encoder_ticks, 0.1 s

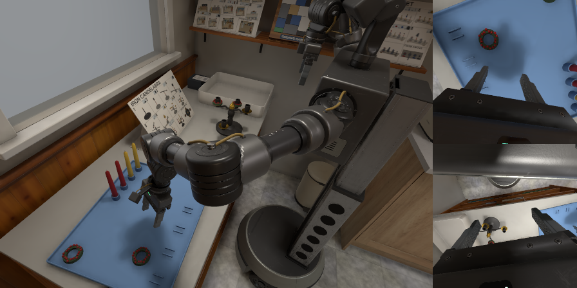R joints 153 3 -83 124 -47 52 -138, 210 15 462, 0 0 -100, -26 97 0, 110. L joints 102 73 -122 98 -71 -16 8, 432 612 100, 8 28 -96, 96 -29 0, 70. Torso joints 765. Base. Camera 73 863 766, 37 -67 -64, -84 -54 8
3789,2085,1099,3461,1512,2644,476,110,3205,2876,655,3167,1243,1864,2139,70,765,0,0,2048

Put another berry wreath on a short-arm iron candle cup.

3789,2085,1099,3461,1512,2644,476,110,3187,2916,661,3080,1262,1890,2109,70,765,0,0,2048
